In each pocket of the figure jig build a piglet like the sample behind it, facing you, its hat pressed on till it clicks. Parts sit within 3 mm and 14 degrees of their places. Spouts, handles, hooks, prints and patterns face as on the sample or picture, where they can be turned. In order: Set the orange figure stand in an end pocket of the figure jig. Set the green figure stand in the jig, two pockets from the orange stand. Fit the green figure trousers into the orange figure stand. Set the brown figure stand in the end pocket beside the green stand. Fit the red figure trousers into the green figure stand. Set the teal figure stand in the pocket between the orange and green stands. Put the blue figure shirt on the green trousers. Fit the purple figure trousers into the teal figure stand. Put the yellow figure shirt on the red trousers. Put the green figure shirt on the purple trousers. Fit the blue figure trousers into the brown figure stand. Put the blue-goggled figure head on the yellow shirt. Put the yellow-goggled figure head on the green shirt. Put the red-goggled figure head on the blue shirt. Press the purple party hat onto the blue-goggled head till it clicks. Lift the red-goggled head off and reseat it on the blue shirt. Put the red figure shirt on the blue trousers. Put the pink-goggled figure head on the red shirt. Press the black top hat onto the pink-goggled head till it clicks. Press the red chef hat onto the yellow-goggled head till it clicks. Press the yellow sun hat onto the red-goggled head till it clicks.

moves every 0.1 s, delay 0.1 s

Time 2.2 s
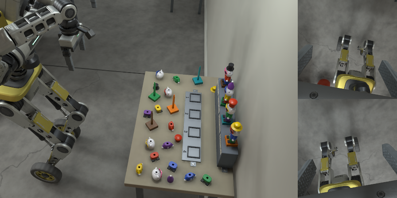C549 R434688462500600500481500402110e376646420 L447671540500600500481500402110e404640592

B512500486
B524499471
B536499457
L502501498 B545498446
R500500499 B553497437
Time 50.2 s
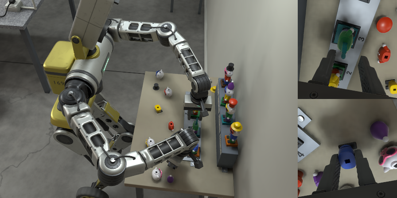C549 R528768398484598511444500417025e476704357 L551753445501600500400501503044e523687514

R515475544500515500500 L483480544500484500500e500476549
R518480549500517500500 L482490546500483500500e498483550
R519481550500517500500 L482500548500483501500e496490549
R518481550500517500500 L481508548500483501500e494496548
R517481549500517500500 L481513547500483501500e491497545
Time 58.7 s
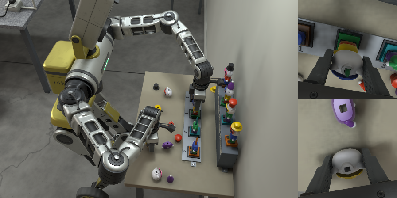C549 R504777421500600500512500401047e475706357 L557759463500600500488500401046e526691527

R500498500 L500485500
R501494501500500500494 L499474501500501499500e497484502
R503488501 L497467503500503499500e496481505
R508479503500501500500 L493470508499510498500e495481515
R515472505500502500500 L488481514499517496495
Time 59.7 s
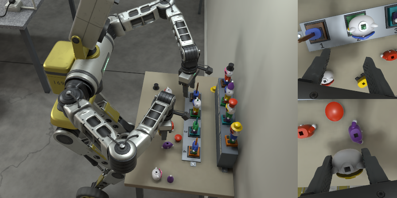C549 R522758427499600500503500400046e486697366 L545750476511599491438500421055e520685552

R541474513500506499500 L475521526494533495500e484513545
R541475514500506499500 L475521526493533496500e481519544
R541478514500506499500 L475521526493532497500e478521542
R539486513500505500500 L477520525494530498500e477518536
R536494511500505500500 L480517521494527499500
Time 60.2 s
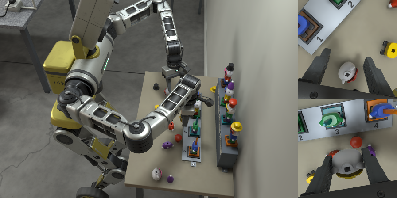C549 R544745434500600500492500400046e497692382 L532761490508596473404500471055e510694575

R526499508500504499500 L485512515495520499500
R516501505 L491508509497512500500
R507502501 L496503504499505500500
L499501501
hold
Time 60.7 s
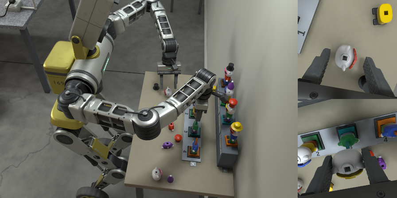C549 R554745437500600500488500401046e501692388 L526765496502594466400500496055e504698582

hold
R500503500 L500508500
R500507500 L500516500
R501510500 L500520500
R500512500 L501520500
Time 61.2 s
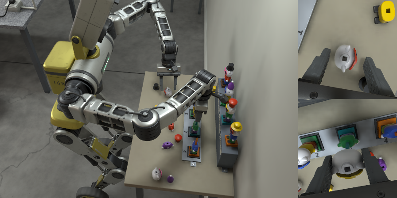C549 R554747437500600500488500401046e501694388 L526770496502594466400500496055e505700581

R500515500 L500516500
R500517500 L500512500
R500518500 L500506500
R500517500 L500502501500500500479
R500514500
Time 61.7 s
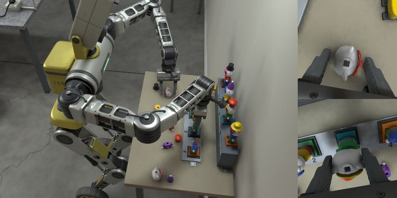C549 R554755437500600500488500401046e501698388 L526777496502594466400500496055e506702580

R500509500 L500499500
R500505500
R500502500
R500501500 L501495499500501500495
R500500500500501500514 L501490497
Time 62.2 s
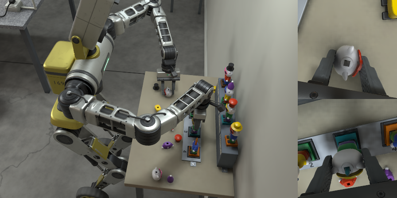C549 R554759437500600500488500401046e501699388 L526776496501594466400500496039e506702580

L502483491e505490494
R500498500e500495501 L504479484e510487489
R500493500 L507477474500501500500
R500487500 L510478465500502500500
R499476500 L511480460500503500500
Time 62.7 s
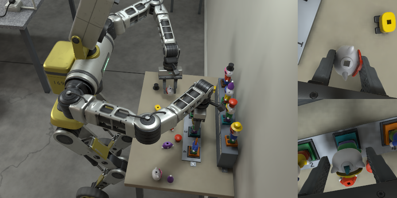C549 R554757437500600500487500401060e501697388 L529766487501594466400500498039e513697572

R499466498 L511480460
R497465494500502500500 L510479460500502500500
R493471487500505500482 L511479460500502500500e515487463
R487485476500509500500 L511480459499502500500
R482499467500513501500 L511480459499502500500
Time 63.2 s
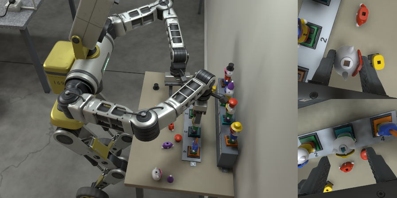C549 R552741433501600500482501402044e498690383 L535755465499594466400500502039e522691552

R480512461500516501500 L511481459500502500500
R479520459500517500500 L511481460500502499500
R478523458500517500500 L511482459500502499500
R478522459500516500500 L511484458500502500500e502496456
R477522459500516501500 L512490457499502500500e500499454
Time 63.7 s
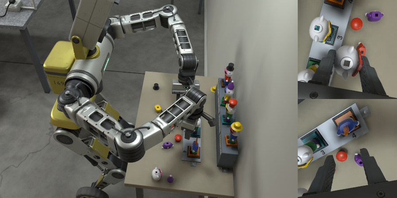C549 R541749412501600500454501411042e483695364 L541745443498594466400500506039e525689529

R478522458500517501500 L512495456499502499500e497502453
R478522458500517500500 L512498456500502499500e493505451
R478522459499516500500 L512499456500502500500e489507447
R480520463500515500500 L511501461499502500500
R483518468500513500500 L510502468499502499500
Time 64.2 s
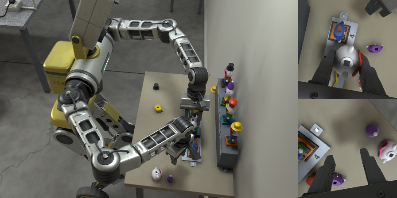C549 R529761390500600500429500429042e466700352 L547743419496594466401499511039e521692502

R487513477500509501500 L508502478
R492508486500505501500 L505501487
R497503494 L503501495
R500500498499501500500 L501500499500500500500
L500500500
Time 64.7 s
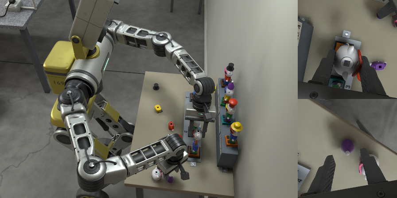C549 R524766381500600500421500438042e460702349 L550744411496594466401500512039e517694493

R500500500
R500502500
R500508500 L500503500
R500515500 L500507500
R500520501 L500510500
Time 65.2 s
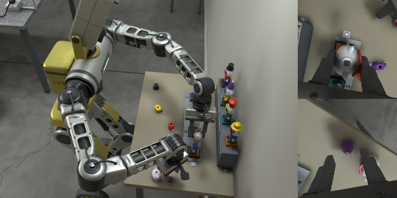C549 R524769381500600500421500439042e460703349 L550745411496594466401500512039e517695493

R500521501 L500512500
R500517500 L500515500
R500512500e501499500 L500517500
R500507500e500498500 L500518500
R500502500500500500460 L500518500
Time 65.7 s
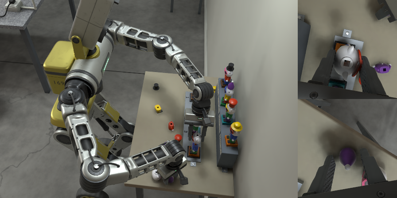C549 R524778381500600500421500439042e462704350 L550752411496594466401500512039e517700493

R500500500500500500460 L500514500
R500499500500500500467 L500509500
L500505500
hold
hold
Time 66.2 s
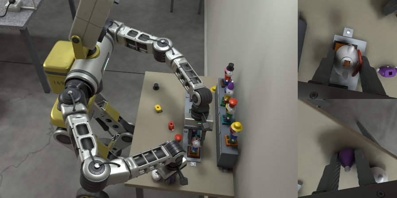C549 R524778381500600500421500439025e462704350 L550758411496594466401500512039e517702493

L500500500500500500514
hold
hold
L500499500
hold
hold
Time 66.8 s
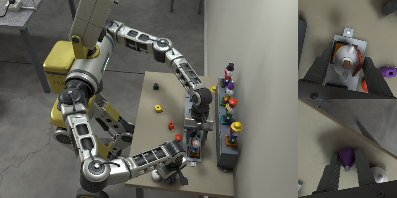C549 R524778381500600500421500439025e462704350 L550758411496594466401500512053e517702493

hold
R500496500 L500494500500500500485
R500491500 L500485500
R500483501 L500471500
R501477502 L500459501e498476500
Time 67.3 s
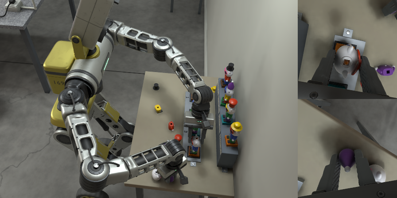C549 R524774381500600500421500439025e461703350 L550752411496594466401500512039e517699493

R503473508 L499452503e498473501
R506472515 L498453508e500474507
R510474523 L498461521e508476524
R512476529 L498469535e514479541
R513477533 L498475545e515483551
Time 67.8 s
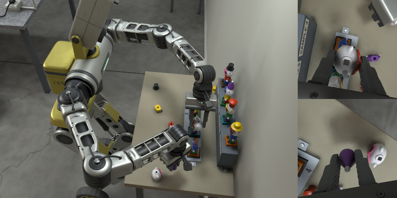C549 R528760390500600500421500439025e467699352 L549729419496594466401500512039e520685503

R513477533 L499479551e512486554
R513478533 L503481553e507489553
R514479534 L506482553e503492549
R514484536 L510483552e501496544
R515488537 L513483552e498496541
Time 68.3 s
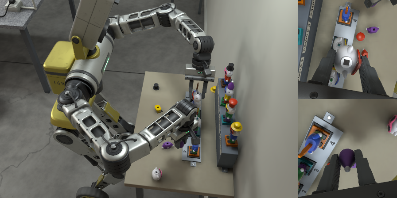C549 R535748409500600500421499439025e481693362 L551719447496594466401501512039e523680530

R516492538 L517483551e496496536
R516495538 L519483549e495497530
R516496539 L522483548e495498524
R516496539 L525484547e495498519
R516496539 L528484546e497497512
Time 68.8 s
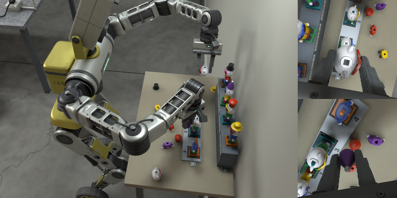C549 R544745430499600499421499439025e495691378 L562709474496594466401500512039e520679546

R516497538 L530485544e498497506
R515498538 L533487543e500498499
R515499539 L534491541e502498492
R516499539 L532500536e503501488
R516500537 L529511530e505505486
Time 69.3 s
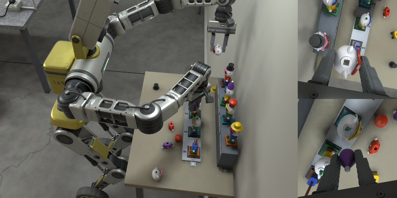C549 R552744451499600500421499439025e504690397 L579704497496594466401500512039e520678545

R513501532 L520526520e505512497
R510502526 L511539511e504519510
R507502517 L506549506e503524517
R505502510 L503554503e502526518
R502501504 L502556501e501525515
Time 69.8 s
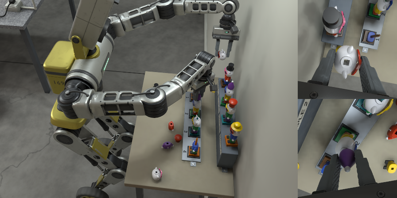C549 R557745463500600500421500439025e507692411 L585726503496594466401500512039e522688549

L502556501
R500500500 L502555502
L502555502
L502551502
L502546500e502520497
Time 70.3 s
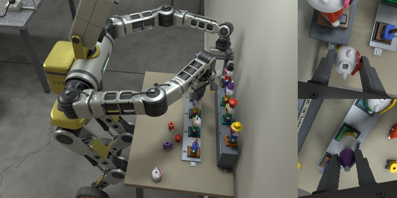C549 R557745463500600500421500439025e507692412 L586755505496594466401500512039e523702553

L501533500e502513497
L500520500e500508499
L500509500
hold
hold
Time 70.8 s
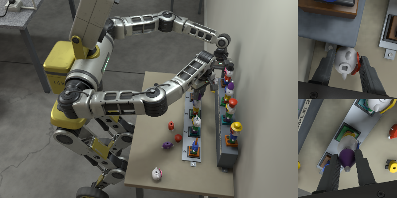C549 R557745463500600500421500439025e507692412 L586766505496594466401500512039e523707552

R500504500 L500507500
R500507500 L501514500
R500509500 L501519500
R500508500 L500519500
R501508500 L499521500
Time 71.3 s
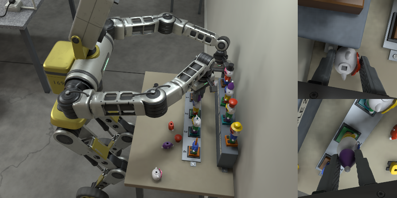C549 R557748463500600500421500439025e507693411 L587771504497594466401501512039e523710551

R501508500 L500519501
R500506500 L499511500
R500507500 L499509501501500500462
R501508500 L499508501
R501509500
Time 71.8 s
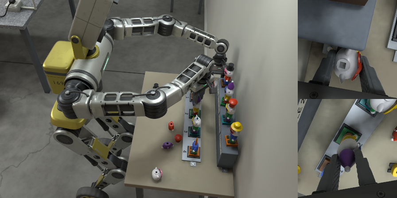C549 R557750463500600500421500439025e507694411 L587774504497594466401501512037e523711550

R500509500
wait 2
R500506500
R500503500
R500500500
R501498500
R501497500
